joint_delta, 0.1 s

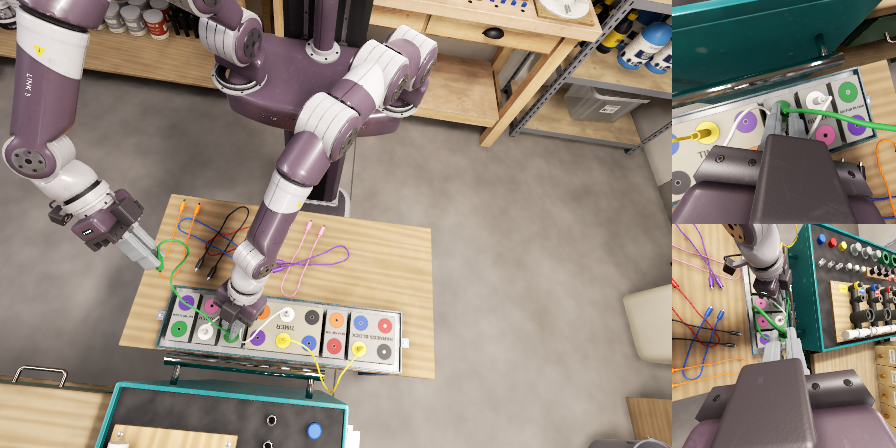R joints 25 27 17 91 -123 -50 14, 534 -253 271, 40 53 -75, 87 3 49, 10. L joints -30 69 8 61 -14 9 17, 620 -129 76, 49 -25 -83, -44 -90 0, 11. Torso joints 817. Base. Camera 706 28 873, -42 6 -90, -8 99 11

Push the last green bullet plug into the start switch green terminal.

R499501500499500500501490 L500506502496498498502489 B500500500
